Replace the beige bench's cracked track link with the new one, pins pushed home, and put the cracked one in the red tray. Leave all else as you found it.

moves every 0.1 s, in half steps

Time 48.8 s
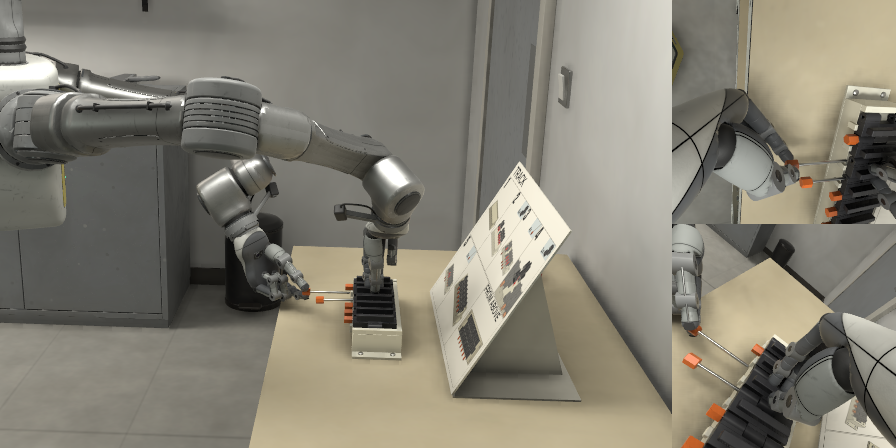C517 R520647628500600500497500600003t516537634i526556635m507555635r489546560e461560554 L487652632572527436504406465000t517461634i518441635m507452568r489454560e433592732

R496500501t496515495 Lt495468485
Rt496515495 Lt495468485
Rt496515495 Lt494468485
Rt496514496i498494498m500493497 Lt494468485
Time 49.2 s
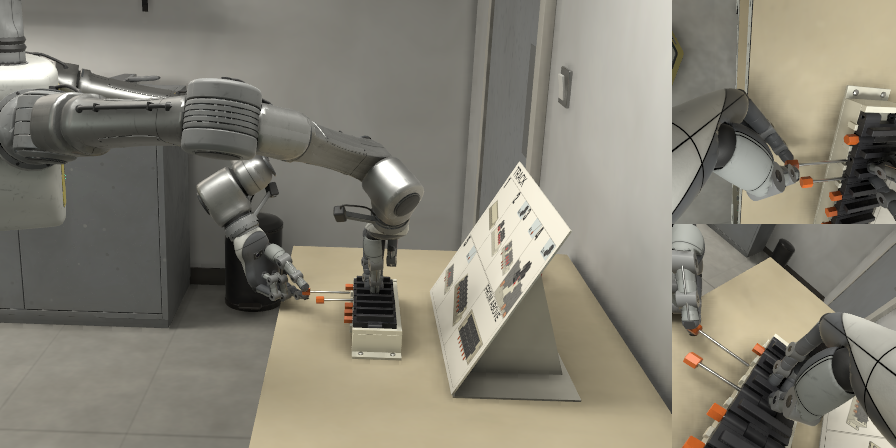C517 R519647628500600500497500600003t516536634i526556635m507555635r489546560e461560554 L487652632572527436504406465000t517461634i518441635m507452568r489454560e433592732

Rt498507498i499497499m500497498 Lt494468485
Rt500500499i501500500m499500500 Lt494468485
Rt500499500i500501500m499501500 Lt494468485
Lt494468485
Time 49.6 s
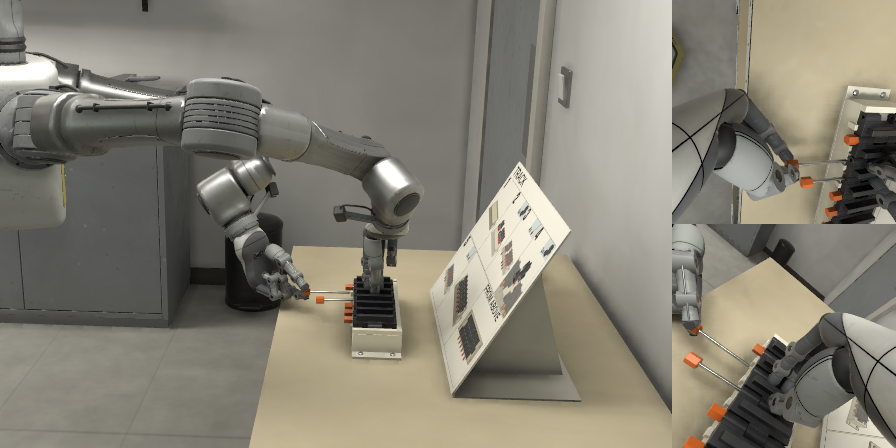C517 R519647628500600500497500600006t516534634i526557635m506556635r489546560e461560554 L487652632572527436504406465000t517462634i518441635m507452568r489454560e433592732

Ri500501500m500501500 Lt494468485
Rt500499500i500502500m500502500 Lt494468485
Rm500502500 Lt494468485
Rm500502500 Lt494468485
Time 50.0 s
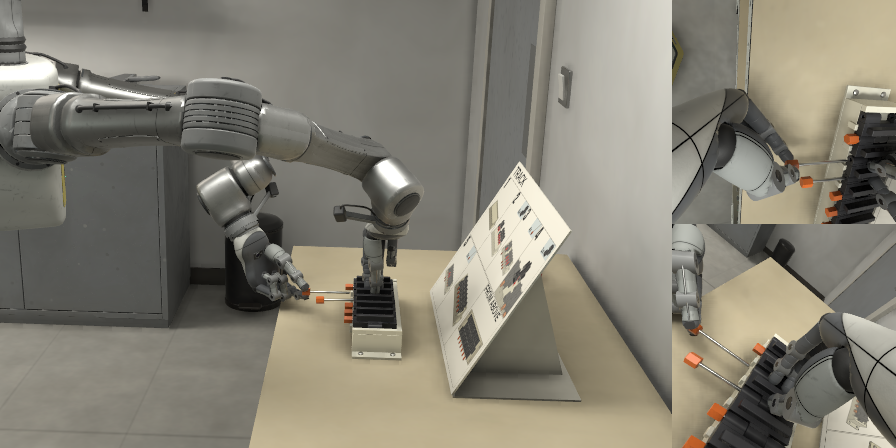C517 R519647628500600500497500600009t516534634i526559635m506557635r489546560e461560554 L487652632572527436504406465000t517462634i518441635m507452568r489454560e433592732

R499496501m500502500 L499498501t494468485
R499494501 Lt494468485
R497484503m501502501 L500500500t494468485
R496470501t500501500m500500501 L501500501t494468485
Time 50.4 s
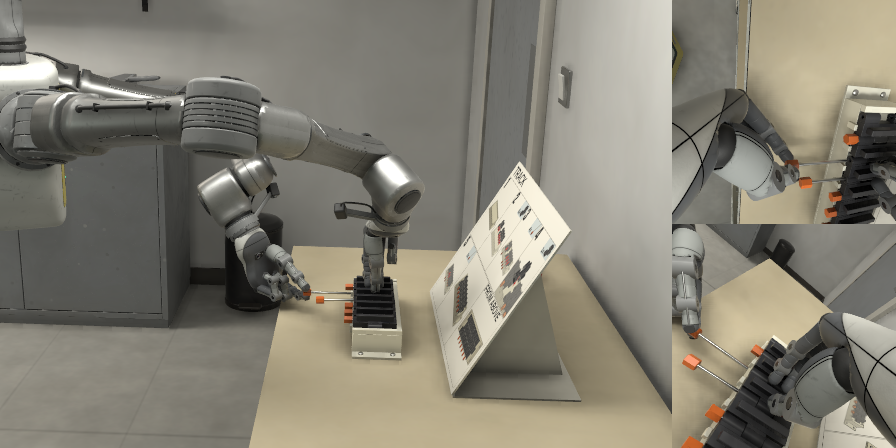C517 R519645628500600500497500600010t516534634i526559635m507560635r489546560e460560554 L488653632572527436504406465000t517462634i518441635m507452568r489454560e433592732

R496460501t500502500i500504500m500503500r500498504 L501500501499498499500t494468485
R496454501t500503500m500504500r500499506 Lt494468485
R499460501t500503500r500499506 Lt494468485
R499472501r500499506e503492506 L499498501t494468485
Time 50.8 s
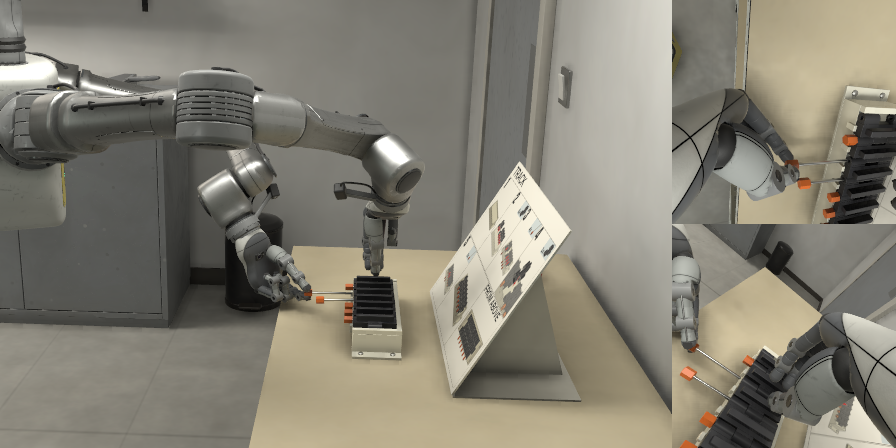C517 R519637628500600500497500600011t516536634i526563635m507563636r489545567e459557553 L488653632572526436504406466000t517462634i518441635m507452568r489454560e432592732

R497484500i500501500r500499505e504494507 Lt494468485
Lt494468485
Lt494468485
Lt494468485
Lt493468485
Lt493468485
L499498501t493468485
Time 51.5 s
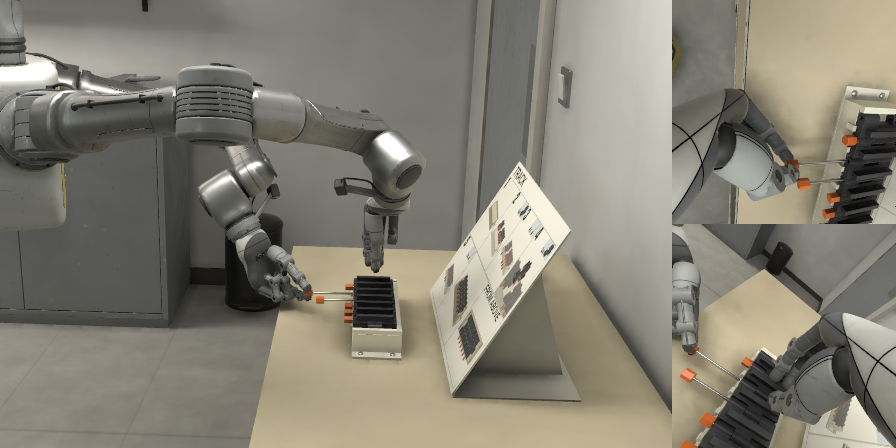C517 R519636628500600500497500600011t516537634i526564635m507564636r489544571e458556553 L488653632572526436504406466000t517462634i518441635m507452568r489454560e433592732

L500498500t493468485
L503498500t493468485
L506498500t493468485
L511498500t493468485
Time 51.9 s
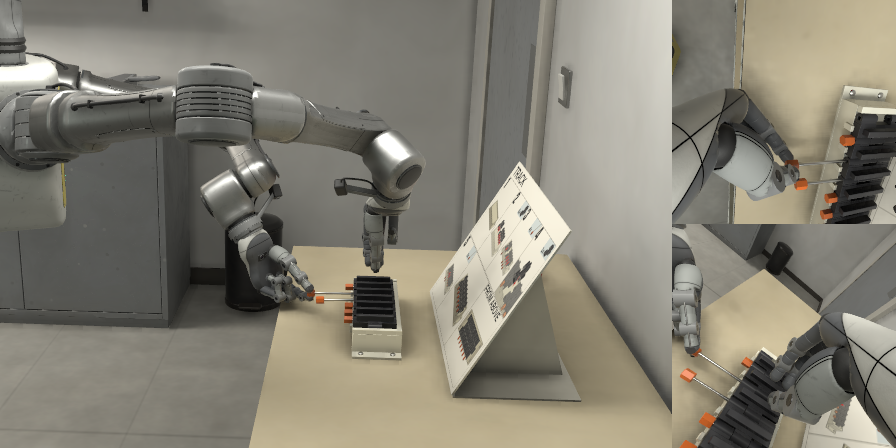C517 R519636628500600500497500600011t516537634i526564635m507564636r489544571e458556553 L490653632572526436504406466000t517462634i518441635m507452568r489454560e433593731

L518498502t493468485
L525498501t493468485
L530498500t493468485
L533498500t493468485
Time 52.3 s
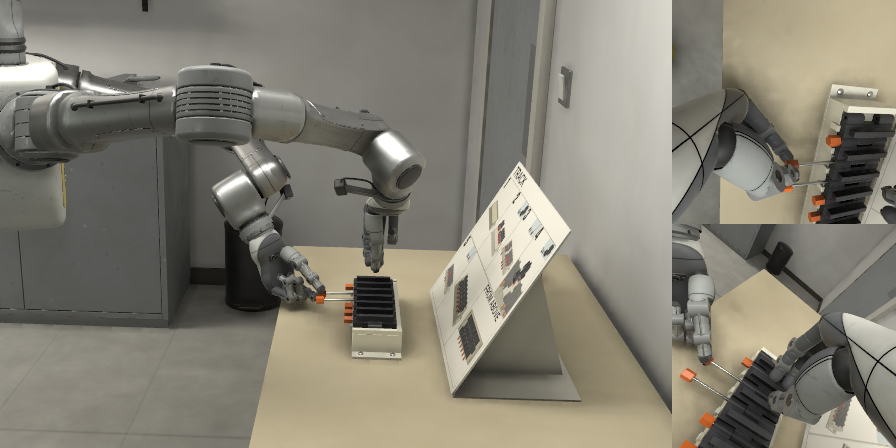C517 R519636628500600500497500600011t516537634i526564635m507564636r489544571e458556553 L495653632572526436504406466000t517462634i518441635m507452568r489454560e433593730

L534498501t493468485
R499498501 L535498500t493468485
L533498500t493468485
L531498501t493468485
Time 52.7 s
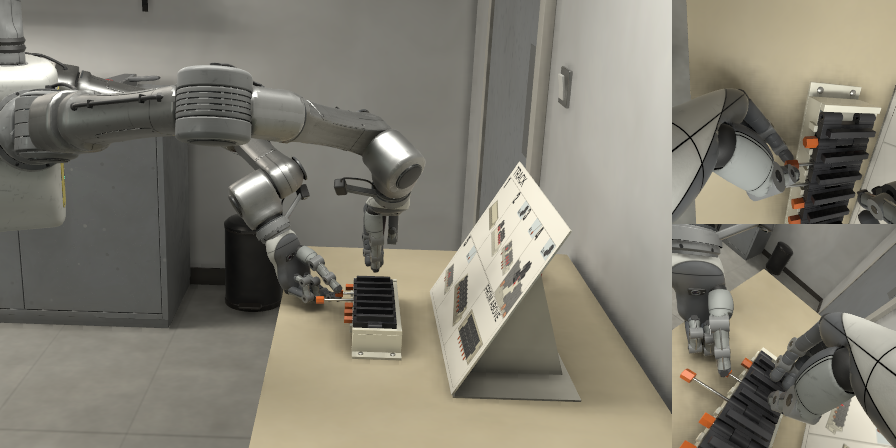C517 R519636628500600500497500600011t516537634i526564635m507564636r489544571e458556553 L503653632572526436504406466000t517462634i518441635m507452568r489454560e433593727

L520500501t493468485
L511500500t493468484
Lt493467484
Lt493467485i505530484
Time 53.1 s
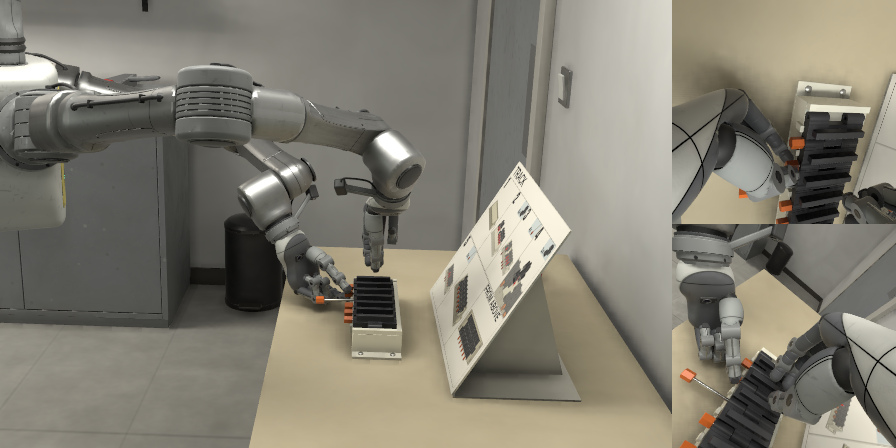C517 R519636628500600500497500600011t516537634i526564635m507564636r489544571e458556553 L506653632572526436504406466000t517462633i518441635m507452568r489454560e433593726

L499498501t493467485
Lt493467485
Lt493467485i504529484
Lt493467485
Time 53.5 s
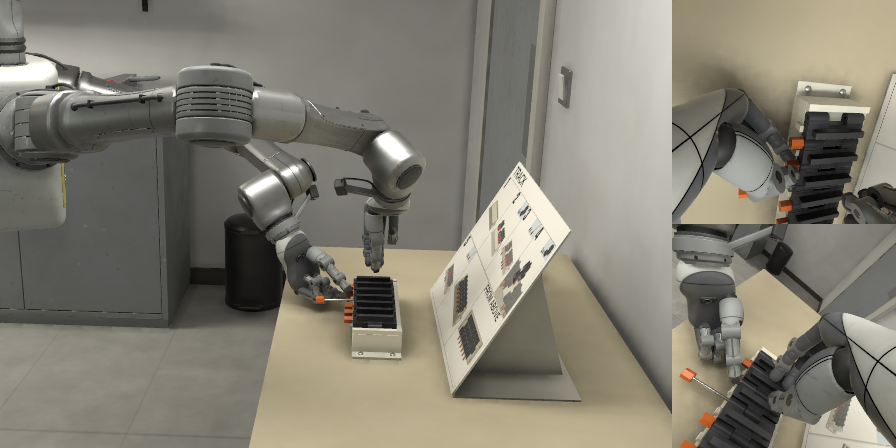C517 R519636628500600500497500600011t516537634i526564635m507564636r489544571e458556553 L506653632572526436504406466000t517462633i519441635m507452568r489454560e433593726

Lt496469486i504528485
Lt496484494i502514494
Lt500501500i500501500
Li500499500
hold
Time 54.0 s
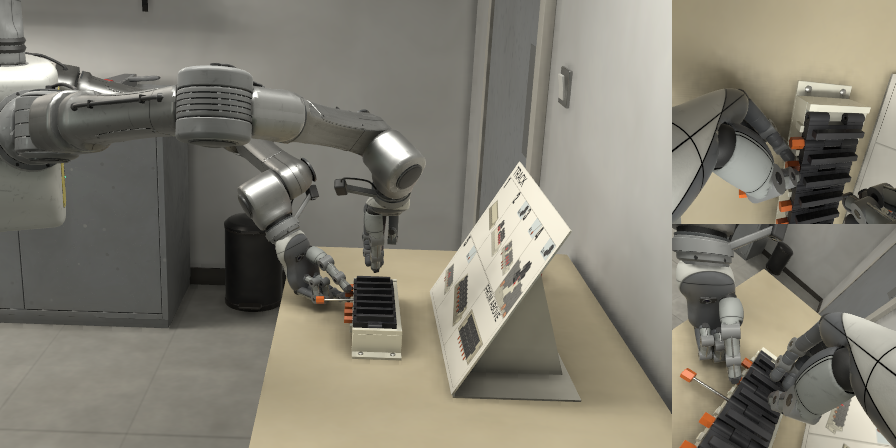C517 R519636628500600500497500600011t516537634i526564635m507564636r489544571e458556553 L506653632572526436504406466003t516465634i519440635m507452568r489454560e433593726

Lt500499500i500499500
Lt500500499i500498500
Lt500503499i500495500
Lt500503499i500495500
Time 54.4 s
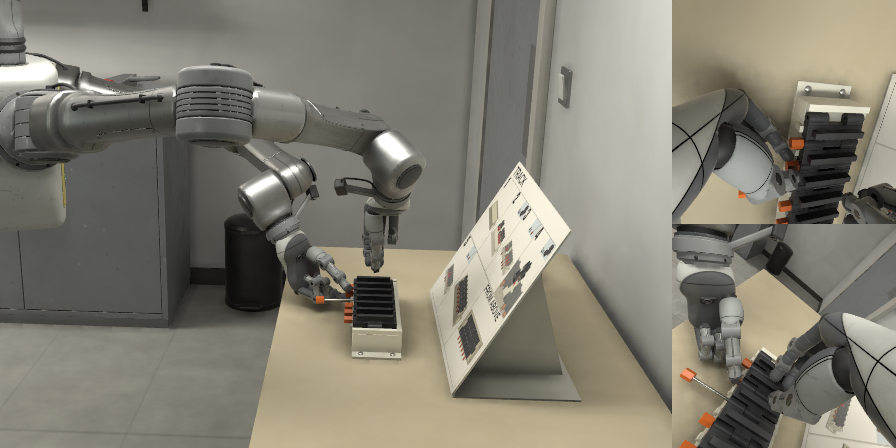C517 R519636628500600500497500600011t516537634i526564635m507564636r489544571e458556553 L507653632572526436504406466004t516466633i519438635m507452568r489454560e433593726

Li500495500
Lt500500501i499496500
L494498500t500499500
L490498501500502500500t500499500
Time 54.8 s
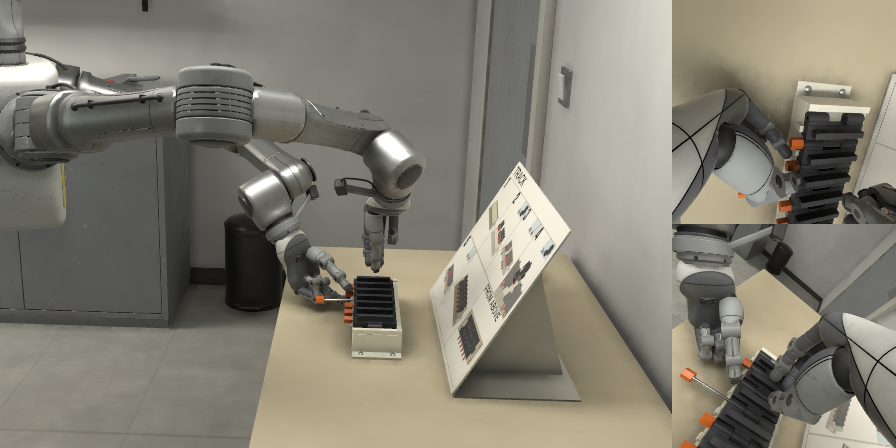C517 R519636628500600500497500600011t516537634i526564635m507564636r489544571e458556553 L506653632572526436504406466009t516467633i518433635m507452568r489454560e433593726

L479496501m500500501r500501501
L465492500t500500501m500501506r500502505
L455486499i499500501r500501507
L449482496m500501507r500500507
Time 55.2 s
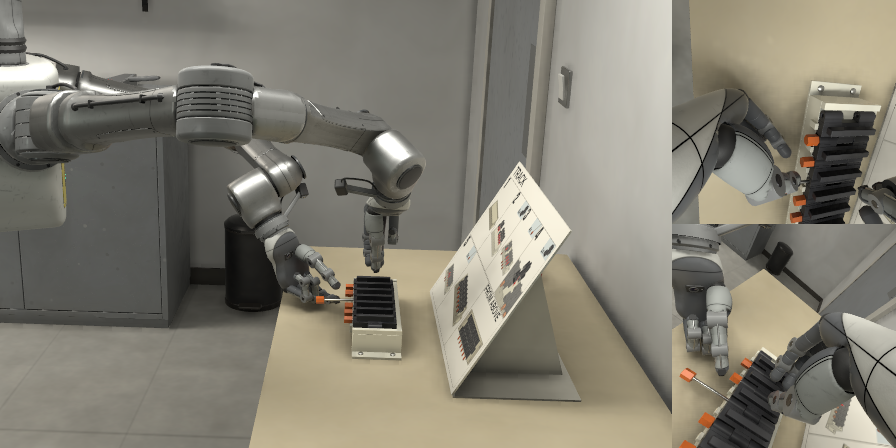C517 R519636628500600500497500600011t516537634i526564635m507564636r489544571e458556553 L500652631572526435504406466008t516467634i518432635m507453572r489455564e433592728

L448482494i499500500m500499504r500501506
L452482490m500499504
L461486482m500500502r500501503
L473492474m500500502e504492475
